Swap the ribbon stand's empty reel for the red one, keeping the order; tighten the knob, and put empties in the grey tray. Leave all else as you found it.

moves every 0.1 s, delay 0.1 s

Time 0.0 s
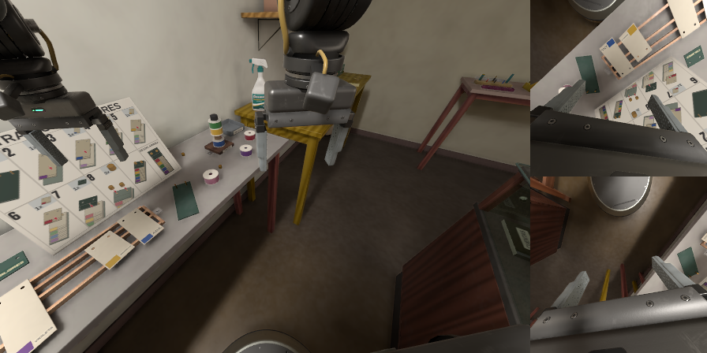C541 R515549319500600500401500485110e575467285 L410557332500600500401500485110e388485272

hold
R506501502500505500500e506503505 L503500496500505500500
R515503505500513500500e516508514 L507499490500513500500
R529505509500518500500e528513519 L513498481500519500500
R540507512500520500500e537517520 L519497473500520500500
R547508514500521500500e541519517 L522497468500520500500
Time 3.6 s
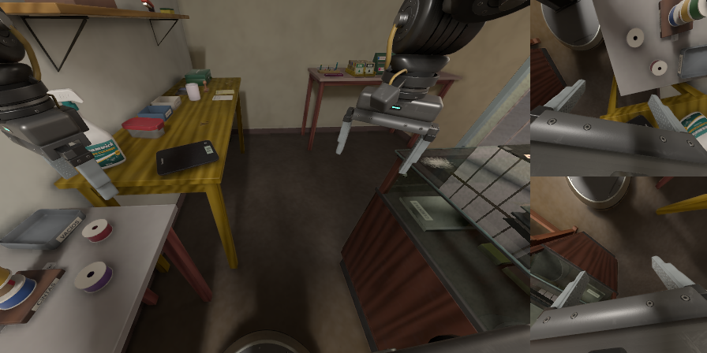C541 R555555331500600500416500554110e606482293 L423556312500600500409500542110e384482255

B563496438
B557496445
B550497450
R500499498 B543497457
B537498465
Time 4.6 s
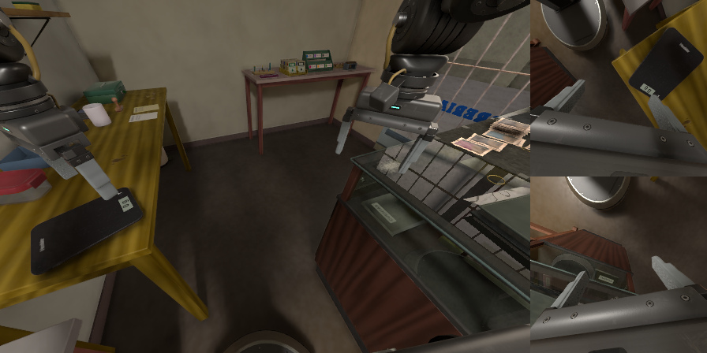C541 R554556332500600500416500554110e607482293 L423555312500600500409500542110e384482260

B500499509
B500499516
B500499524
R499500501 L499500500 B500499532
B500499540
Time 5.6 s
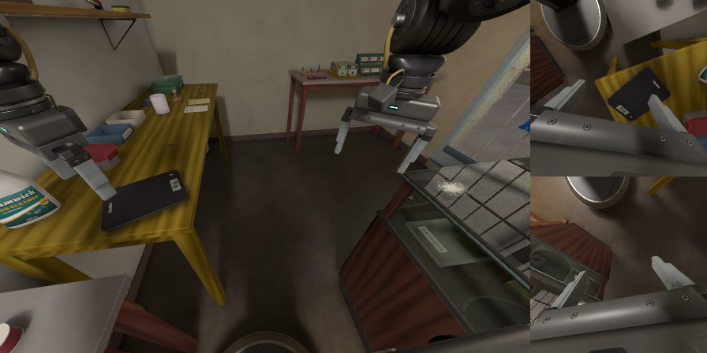C541 R554555332500600500416500554110e608482292 L423555312500600500409500542110e385482263

L499500499 B501499573
B501499577
B500499581
B501499582
B501499585
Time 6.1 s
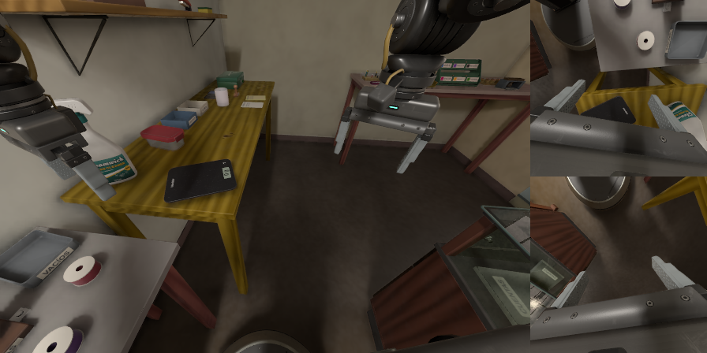C541 R554556332500600500416500554110e608482291 L423555312500600500409500542110e385482264

R500500500 B501499588
B501499589
L499500499 B501499588
B501499587
B501499587
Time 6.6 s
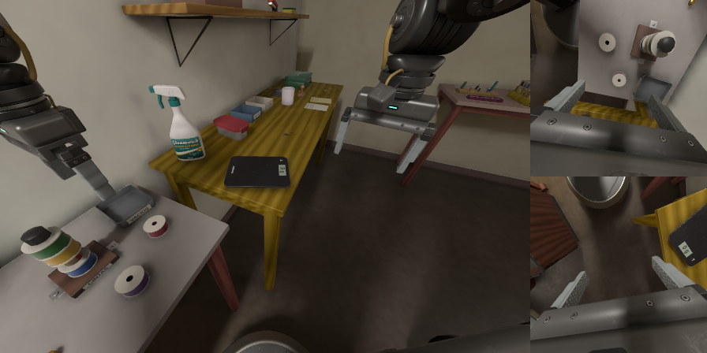C541 R554556332500600500416500554110e609482291 L423555312500600500409500542110e385482264

B501499584
B501498584
B501498581
B501498578
B501498574
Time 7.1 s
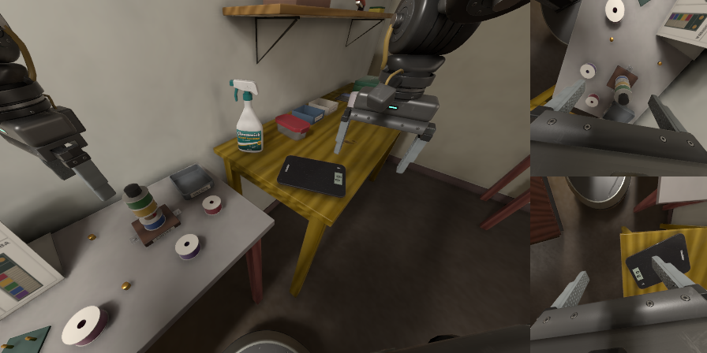C541 R554556332500600500416500554110e608482291 L423555312500600500409500542110e385482264

L501500500 B501498568
B502498563
B502498560
B502498554
B501498548
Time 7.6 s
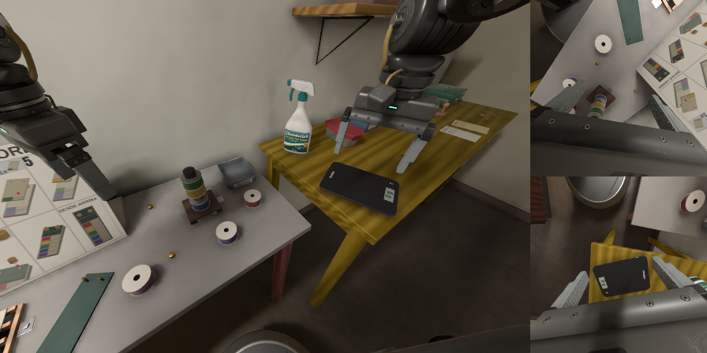C541 R554556332500600500416500554110e608482292 L423555312500600500409500542110e384482263

R501499499 B502498540
L501499500 B502498533
B502498527
B501498521
B502498513
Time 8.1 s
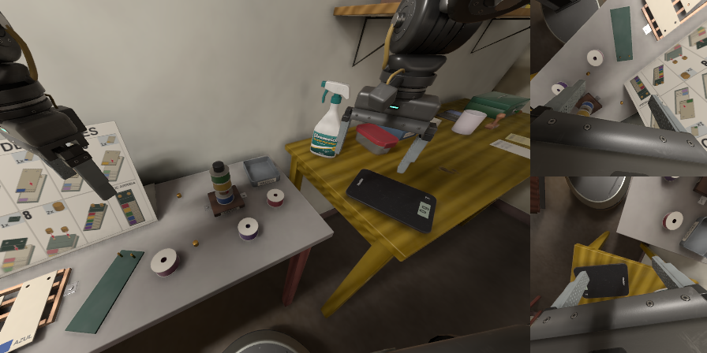C541 R554555332500600500416500554110e607482293 L423555312500600500409500542110e384482262

R501500499 L501500500
hold
hold
hold
hold
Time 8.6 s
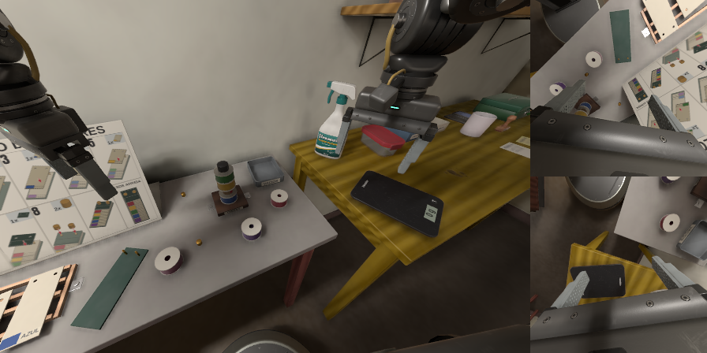C541 R554556332500600500416500554110e607482294 L423555312500600500409500542110e384482261

L503500502500522500460 B500500500
L507500506500544500460
L512500509500555500460e513494506
L515500512500556500460e517492508
L518500515500556500460e519494513
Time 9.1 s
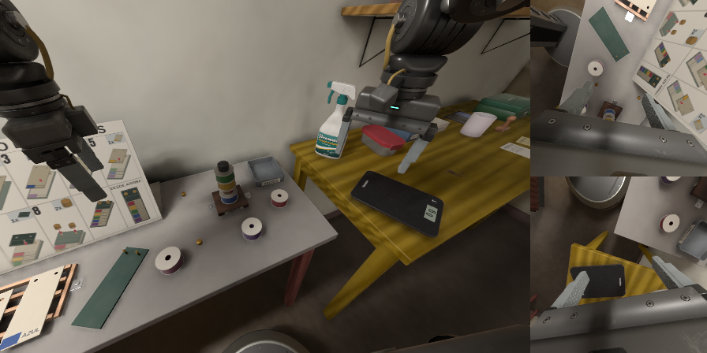C541 R554555332500600500416500554110e607482294 L427555315500600500447500585079e387481263

L521500517500556500500e516500521
L522500518500556500500
L523500519500556500500
L523500518501556500500
L523500518501556500500e521500517
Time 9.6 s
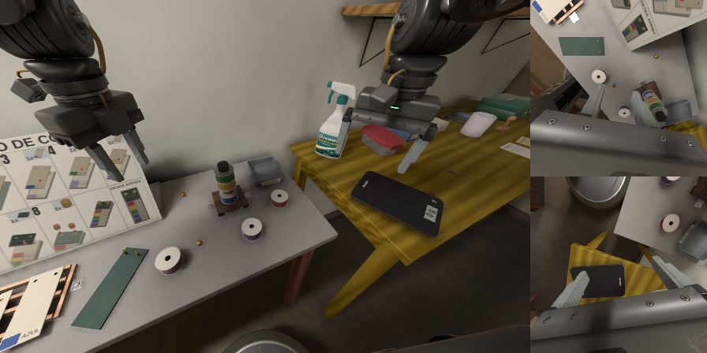C541 R554556332500600500416500554110e607482294 L437556324500600499541501591046e397479272

L522499518500557500500e523499516
L522500519500556500500e526497513
L523500519500556500500e527496511
L523500518500556500500e525501514
L523499518500556499500e526501513
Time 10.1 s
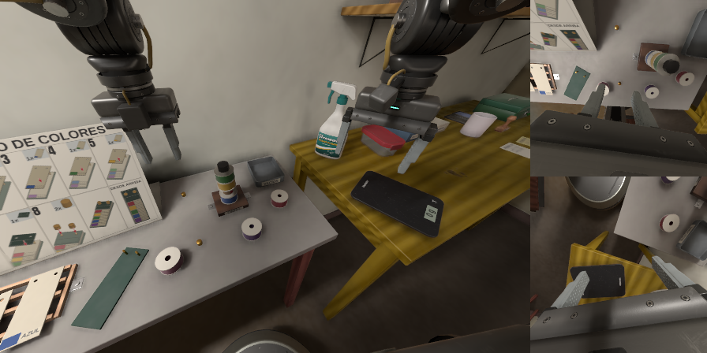C541 R554556332500600500416500554110e607482294 L449556333499600500599501516046e410478279

L522500518500556499500e528499509
L522500519500557500500e529499509
L523501518501556500500e528502510
L523502518501556500500e528502509
L522504518500556500500e527505510
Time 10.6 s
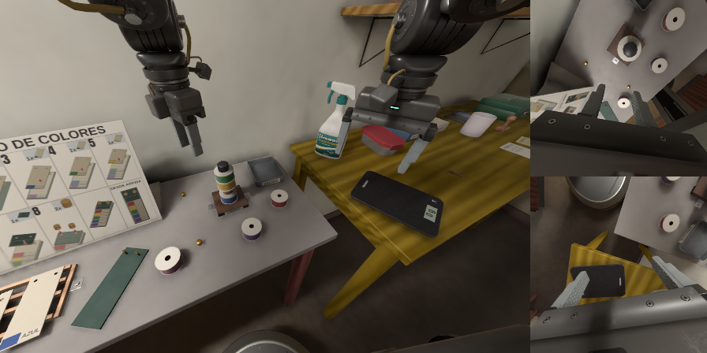C541 R554555332500600500416500554110e607482294 L460556343500600500568500427046e424478285

L521507517500556500500e525506511
L519511516500556499500e521508512
L516514513500556499500e516507510
L512517510500556500500e510509511
L508519507500556500500e506507509
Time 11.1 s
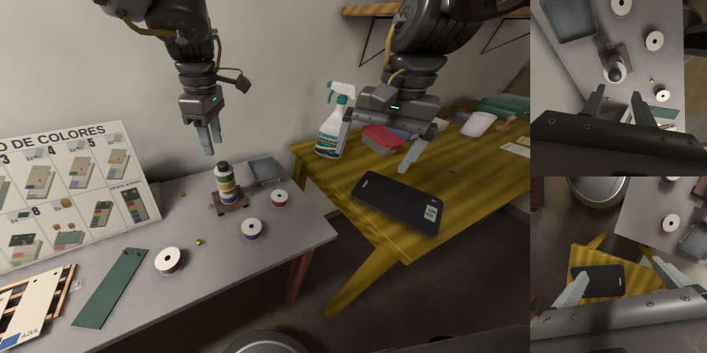C541 R554555332500600500416500554110e607482294 L470561351500600500477500403046e436481290

L505519504500556500500
L502516502500556500500
L501512500500553499500
L500506499500534499500
L500502499501514500500
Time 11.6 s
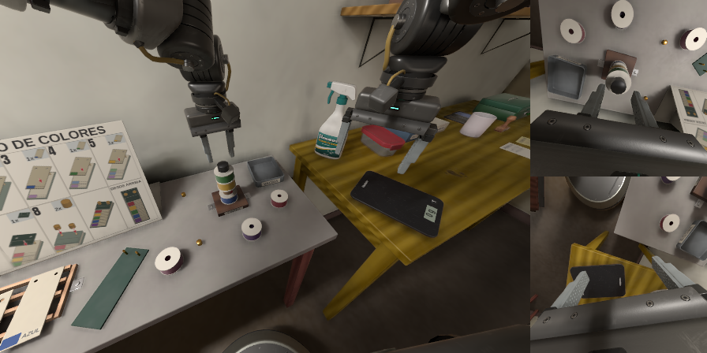C541 R554556332500600500416500554110e607482294 L472569352500600500408500462046e440483292

hold
L500499500500500500500
hold
hold
L499510501
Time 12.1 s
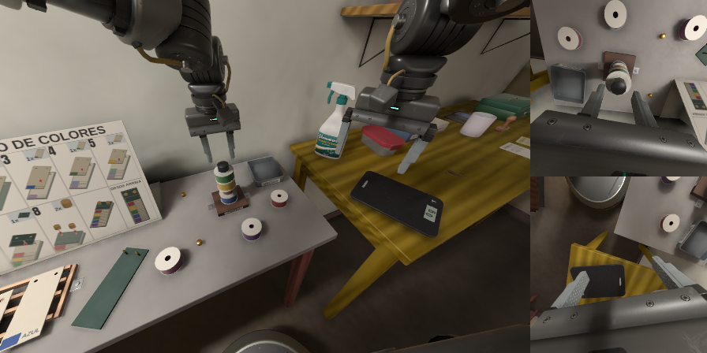C541 R554556332500600500416500554110e607482294 L472569352500600500406500467046e440483292

L500518501
L500523501
L500519500
L500512500
hold
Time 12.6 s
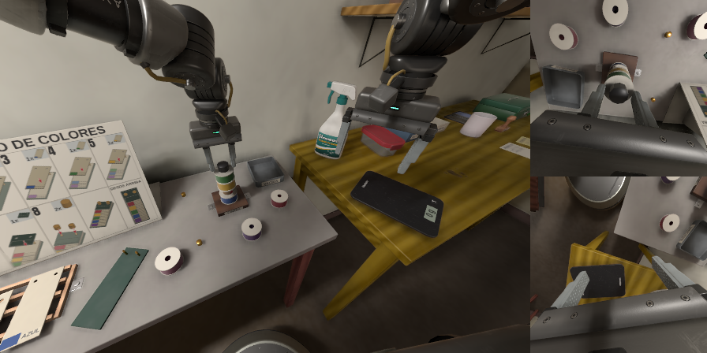C541 R554556332500600500416500554110e607482294 L472577352500600500406500467046e439486295

hold
L500499499500500500472
hold
hold
L500500500
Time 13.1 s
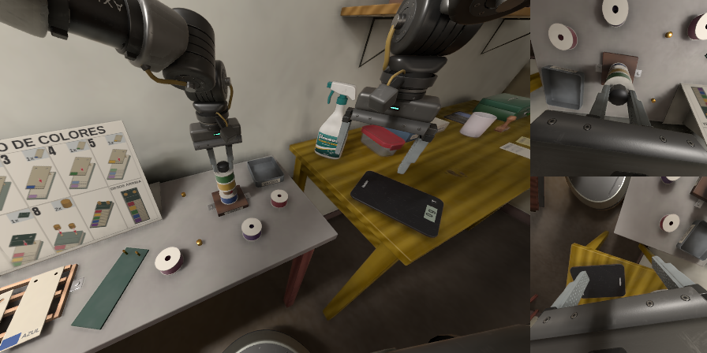C541 R554556332500600500416500554110e607482294 L472578352500600500406500467031e439486296

hold
hold
L500500500500477500500
L500500500500453500500
L500500500500441500500e484514513
L499500500500439500500
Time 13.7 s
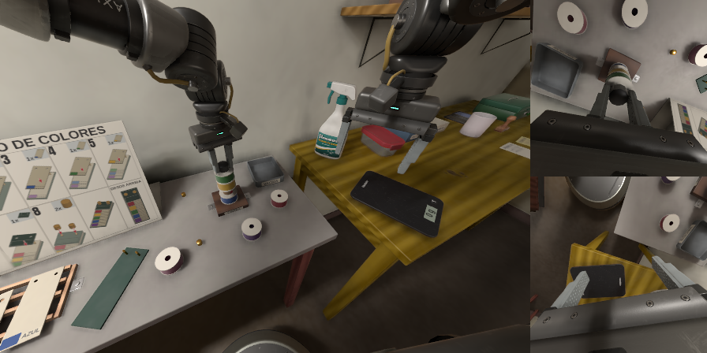C541 R554556332500600500416500554110e607482294 L472578352500600500426500433030e437487297

L499500500500439500500
L499500500500440500500
L499500500500440500500
L499500500500441500500
L499500500500440500500
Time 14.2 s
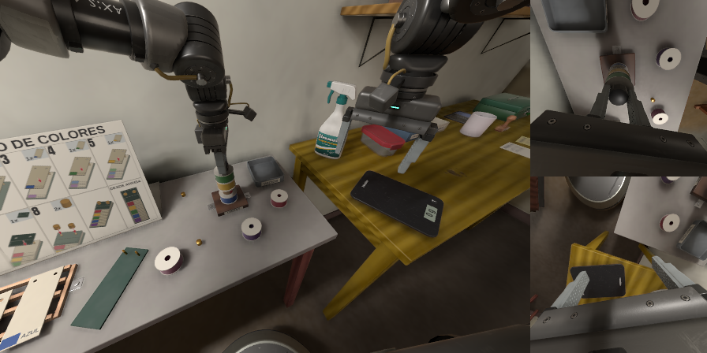C541 R554555332500600500416500554110e607482294 L472578352500600500522500402030e431494303

L499500500500440500500e496508506
L499500500500439500500
L499500500500441500500e497506504
L499500500500440500500e500501501
L499500500500440500500e501499500
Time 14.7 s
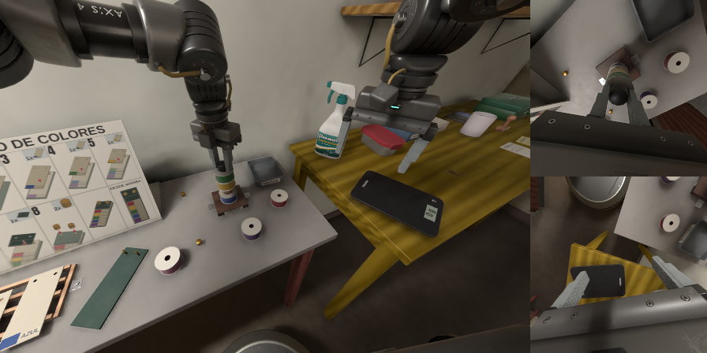C541 R554555332500600500416500554110e607482294 L472577353500600500595500470030e429498306

L499500500500440500500e500499500
L500500500500441500500e501499500
L500500500500440500500e500500500
L500500500500440500500e501499500
L500500500500441500500e500500500
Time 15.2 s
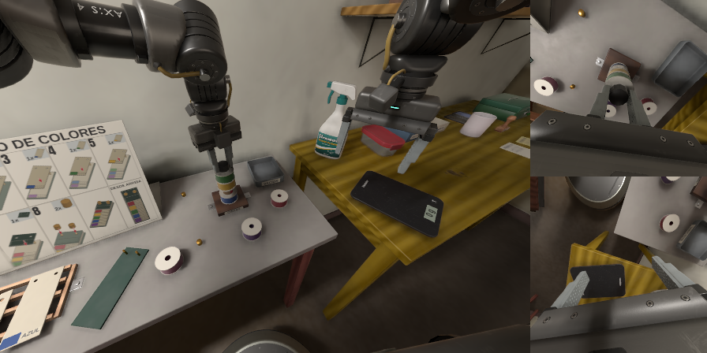C541 R554555332500600500416500554110e607482294 L472577353500600500573500568030e429498306

L500500500500441500500e500500500
L500499500500441500500e500500500
L500499500500440500500e500501500
L500499500500440500500e501499499
L500499500500440500500e501497498
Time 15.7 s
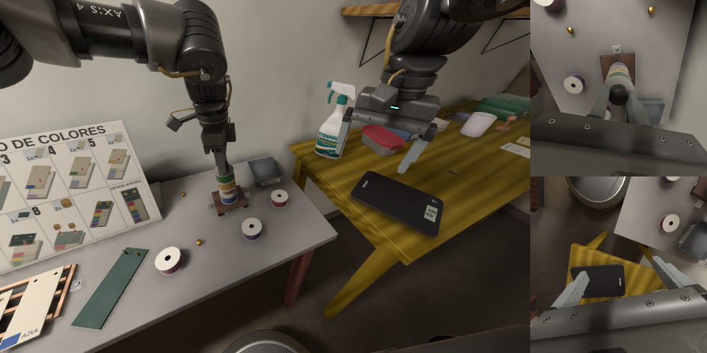C541 R554555332500600500416500554110e607482294 L472577352500600500478500598030e429498306

L500498500500440500500e501498499
L500498500500440500500e501499499
L500498500500440500500
L500497500500444500500e498504503
L500497500500464500500
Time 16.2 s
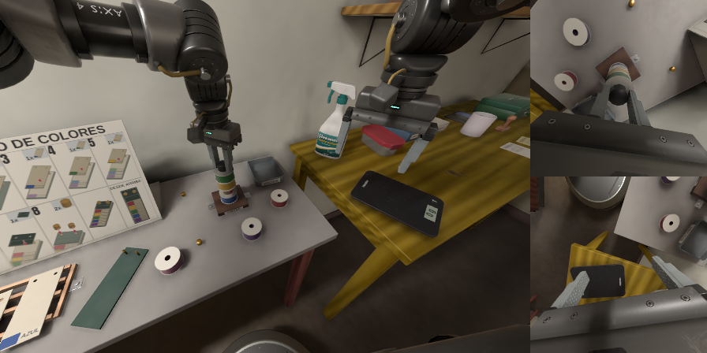C541 R554555332500600500416500554110e607482294 L472577352500600500405500530030e429498306

L500497500500485500500
hold
hold
L500500500
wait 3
L500499500500503500510
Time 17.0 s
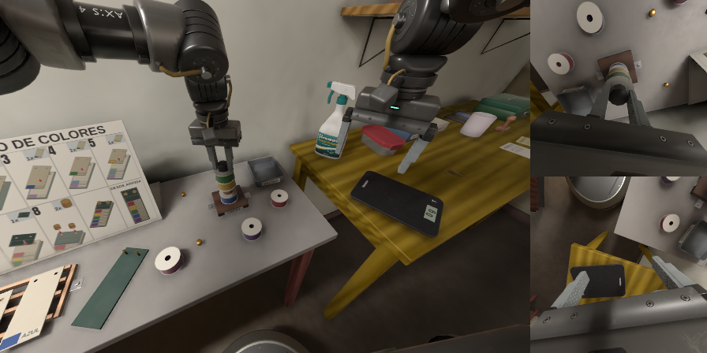C541 R554555332500600500416500554110e607482294 L472577352500600500400500508030e428500307

L500498500500510500508
L500498500500528500500
L499500500500546500500
L500500500500556500500e505489492
L500500500500558500500
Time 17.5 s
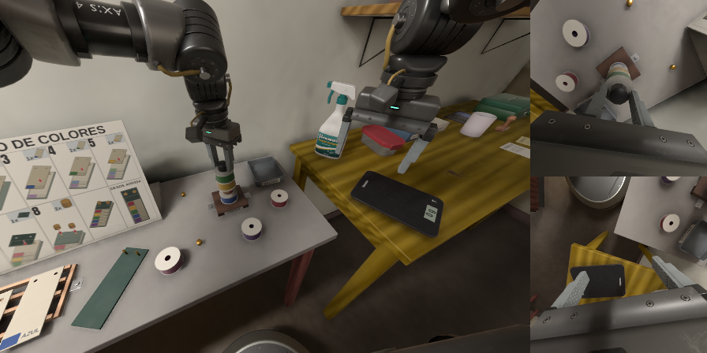C541 R554555332500600500416500554110e607482294 L471577353500600500414500551038e429498306

L500500500500559500500
L499500499500559500500e507488490
L499500500500558500500
L500499500500559500500
L501499500500558500500
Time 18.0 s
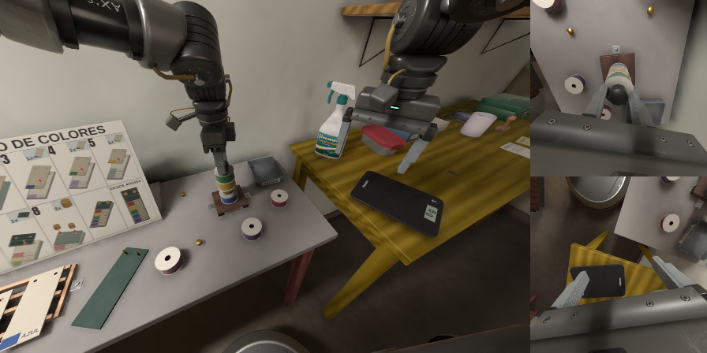C541 R554555332500600500416500554110e607482294 L472577353500600500500500600038e433492301

L500500500500559500500e504494495
L500500500500558500500e501498498
L499500500500558500500
L500500500500559500500e500500499
L500500499500559500500e497501501
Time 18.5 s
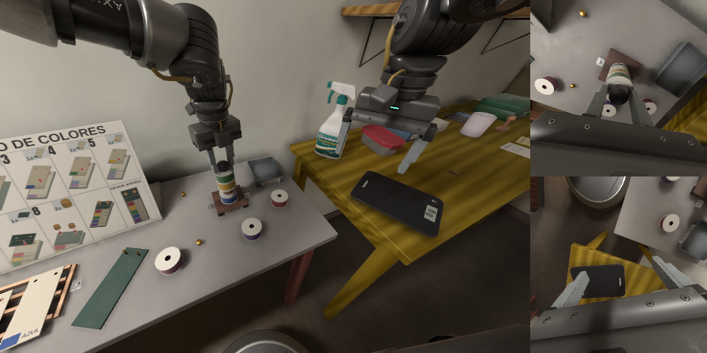C541 R554556332500600500416500554110e607482294 L471577353500600500585501553038e435489299

L500500499500559499500
L500500500500559500500e500499499
L500500500500558500500e500501500
L500500500500558500500e499502502
L500500500500558500500e499500500
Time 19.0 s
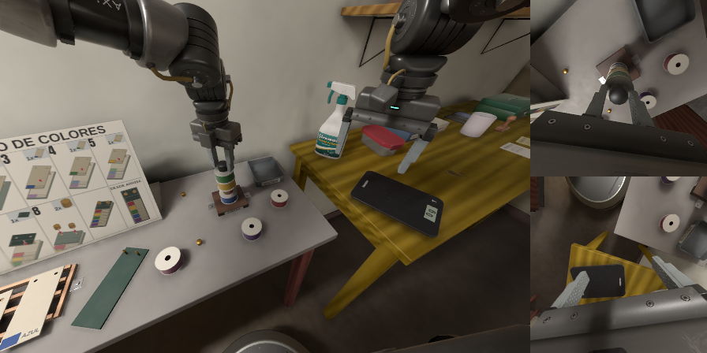C541 R554555332500600500416500554110e607482294 L472577353500600500589500454038e435489299

L500500500500559500500e500500500
L500500500500559500500e500500499
L500500500500558500500e500499499
L500500500500558500500e500499500
L500500500500558500500e499501501
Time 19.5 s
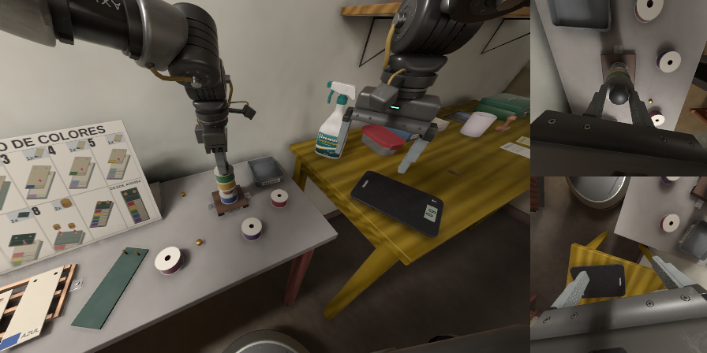C541 R554555332500600500416500554110e607482294 L472577353500600500507500400038e435489299

L500500500500558500500
L500500500500559500500e501499499
L500500499500559500500
L500500500500555500485
L499500500500539500500
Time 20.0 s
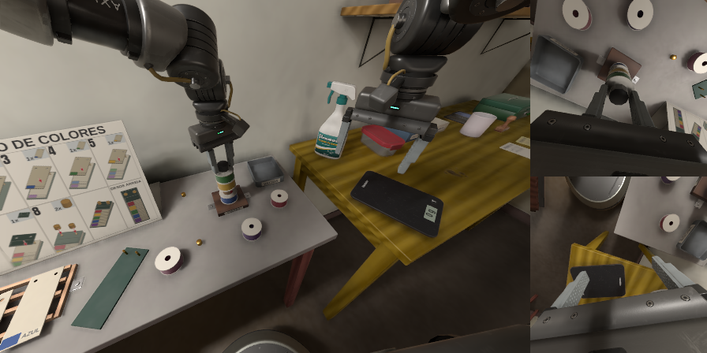C541 R554556332500600500416500554110e607482294 L472577352500600500419500442038e435489299

hold
L500500500500484500500
L500500500500458500500
L500500500500443500500
L500500500500440500492
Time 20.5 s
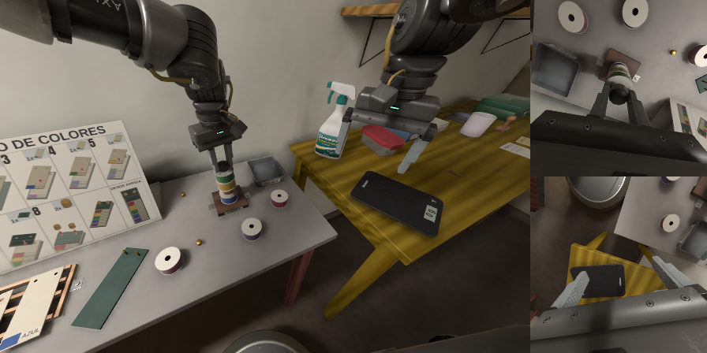C541 R554556332500600500416500554110e607482294 L472577353500600500426500433030e436489298

L500500500500440500500
L500500500500440500500
L500500500500440500500
L500500500500440500500
L500500500500441500500
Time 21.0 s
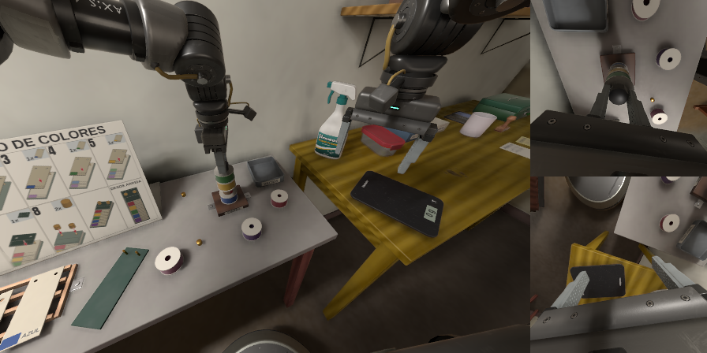C541 R554556332500600500416500554110e607482294 L472577353500600500522500402030e431494303

L500500500500440500500
L500500500500441500500e497505503
L500500500500440500500e499501500
L500500500500440500500e500499499
L500500500500441500500e500500500
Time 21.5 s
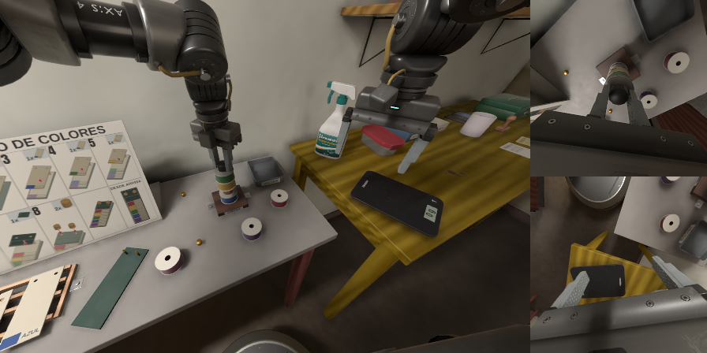C541 R554555332500600500416500554110e607482294 L472577353500600500596500470030e429498306

L500500500500440500500e500501501
L500500500500440500500e500500500
L499500500500440500500e500500500
L499500500500441500500e500500500
L499500500500440500500e500500500
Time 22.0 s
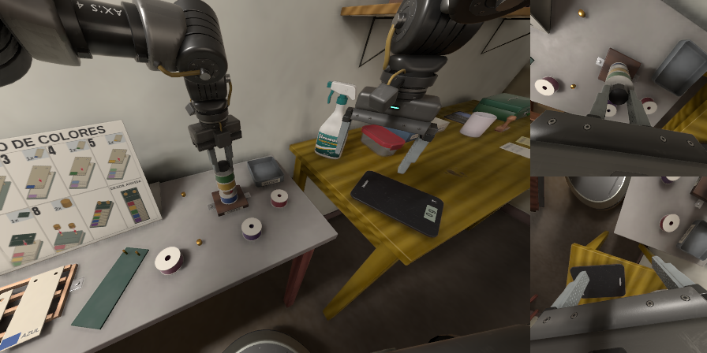C541 R554555332500600500416500554110e607482294 L472577352500600500574500567030e429498306

L499500500500440500500e500499500
L499499500500440500500e501498499
L499499500500440500500e501499499
L499499500500440500500e500501500
L499498500500440500500e500499500
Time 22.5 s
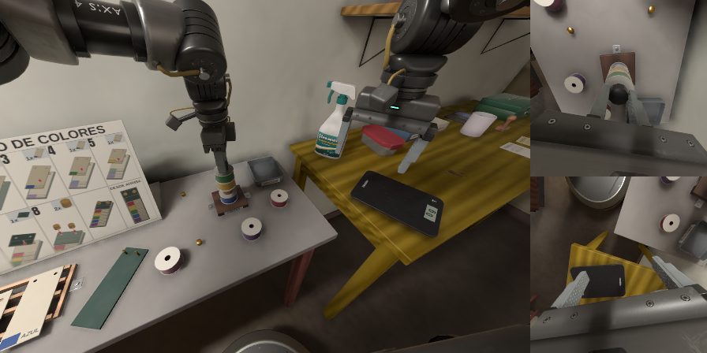C541 R554555332500600500416500554110e607482294 L472577352500600500478500598030e429497306

L499498500500440500500e500499500
L499498500500439500500e501499500
L499497500500440500500e500501501
L499497500500444500500e501499500
L499497500500464500500
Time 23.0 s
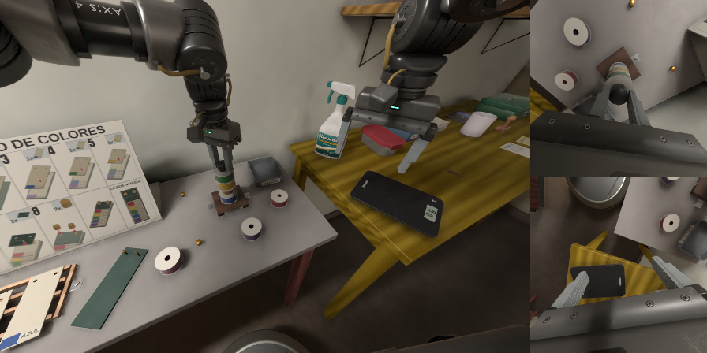C541 R554555332500600500416500554110e607482294 L472577352500600500405500530030e429498306

L499497500500485500500
hold
hold
L500500499
hold
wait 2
